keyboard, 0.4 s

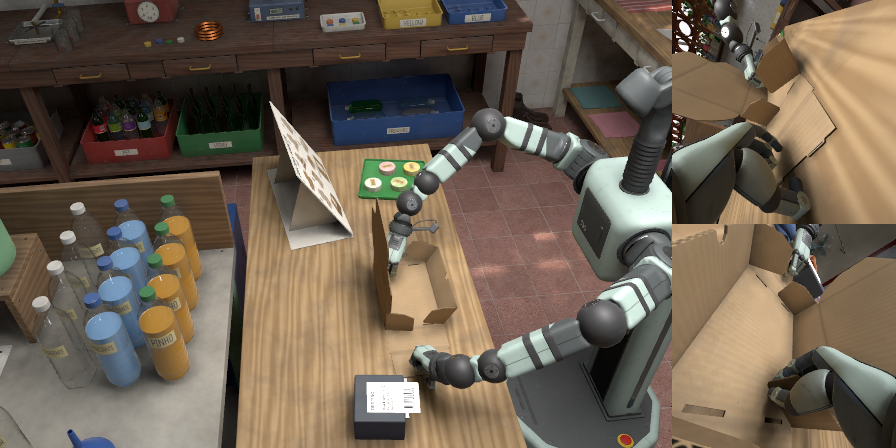R 95 1234 1209, -15 99 4, -39 -2 -92, 0, tips 14 33 103, 18 43 104, 3 42 103, -10 42 101. L 145 1246 884, -25 96 9, 32 17 -93, 26, tips 14 -13 90, 13 -66 92, 5 -37 63, -9 -33 56. Base. Camera 2069, -3 65 76, 100 5 0

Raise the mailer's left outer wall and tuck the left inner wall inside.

L> w7 x1
